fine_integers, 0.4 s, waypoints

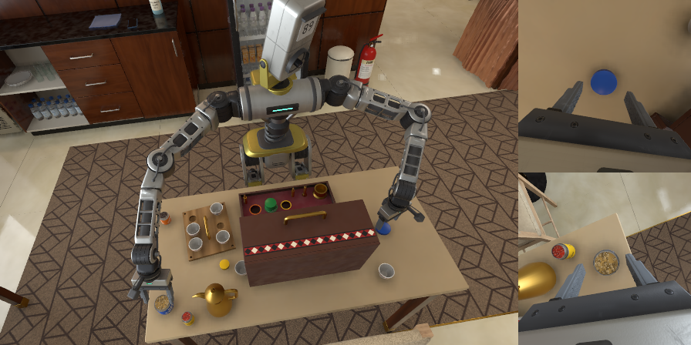R 585 -516 85, 34 -6 -94, -17 -99 0, 74. L 434 353 61, 0 0 -100, 34 -94 0, 76. Base. Camera 950 -186 1105, -64 6 -77, 16 99 -5
58496,-51604,8455,30492,-2633,5395,7383,43353,35350,6149,-30924,-5480,26,7564,0,0,0

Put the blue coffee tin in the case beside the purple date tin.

58506,-51516,3966,30512,-2644,5388,7383,43105,35355,1322,-30922,-5479,29,7564,6,2,1
